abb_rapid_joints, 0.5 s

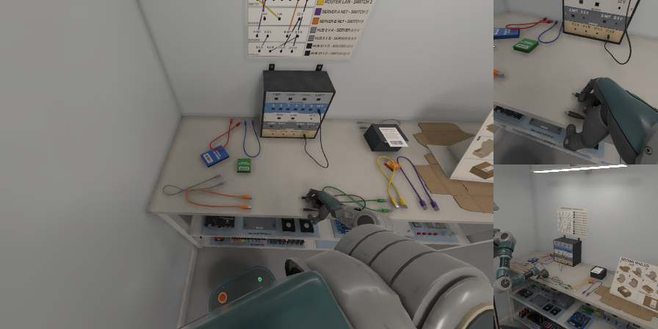R joints -48 11 41 127 63 -54 3, 253 -324 15, 20 47 -86, 90 -43 -2, 30, tips 16 15 109, 16 75 108, 7 44 74, -10 40 66, -22 39 60. Torso joints 722. Base. Camera 116 -31 633, 54 -21 -82, -37 -93 0
MoveAbsJ [-47.5,10.6,40.7,127.3,63.5,-54.2,3.3], vmax, fine, tool0;
g_MoveTo 29.7;
Set_thumb [15.8,14.9,109.2];
Set_index [16.1,75.4,108.1];
Set_middle [6.6,43.8,73.8];
Set_ring [-9.7,40.4,66.1];
Set_little [-21.6,39.3,60.0];
Set_torso [721.8];
Set_base [0.0,0.0,0.0];

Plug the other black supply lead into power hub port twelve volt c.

MoveAbsJ [-47.6,10.3,40.3,126.9,63.9,-53.0,2.2], vmax, fine, tool0;
g_MoveTo 9.6;
Set_thumb [16.9,29.3,104.4];
Set_index [19.1,59.0,103.6];
Set_middle [6.6,43.8,71.8];
Set_ring [-9.7,40.4,64.1];
Set_little [-20.6,39.3,58.0];
